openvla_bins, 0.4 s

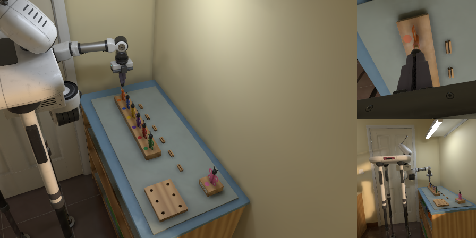R -311 -212 1638, -9 75 65, 89 -23 39, 3. Base. Camera 1117, 9 -75 -66

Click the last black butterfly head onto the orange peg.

127 136 135 128 128 128 1 128 128 128
